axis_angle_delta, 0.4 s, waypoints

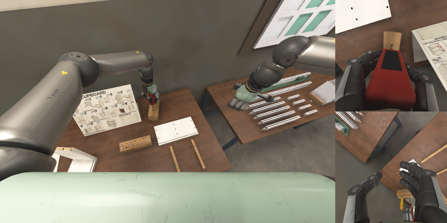R 500 -343 367, 25 -8 -96, -86 43 -26, 40, tips 0 -29 145, 23 28 147, 0 28 147, -23 28 147. L 644 109 203, 1 -1 -100, 3 100 -1, 35, tips 0 25 144, 23 -27 147, 0 -28 147, -23 12 138. Base. Head 0 57. Camera 126 -2 857, 54 0 -84, 0 -100 0

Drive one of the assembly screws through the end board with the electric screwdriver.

right position: 0.0 0.0 0.0; gripper: 4.0; thumb: 0.0 -0.1 0.0; index: 0.0 0.0 0.0; middle: 0.0 0.0 0.0; ring: 0.0 0.1 0.0
left position: -5.1 3.3 3.4; rotation: 0.05 0.11 -0.99 4.5; gripper: 2.1; thumb: 0.0 -3.7 -2.0; index: 0.0 2.6 -0.9; middle: 0.0 2.8 -1.0; ring: 0.0 0.0 0.0
base: 0.0 0.0 0.0
